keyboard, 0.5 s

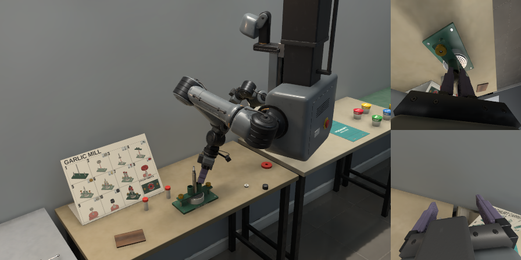R 160 779 1989, -34 58 74, 52 -54 66, 94. L -13 987 1546, -35 92 -19, -1 -20 -98, 15. Base. Camera 1919, -2 43 90, 100 4 0

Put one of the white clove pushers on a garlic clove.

L> z32
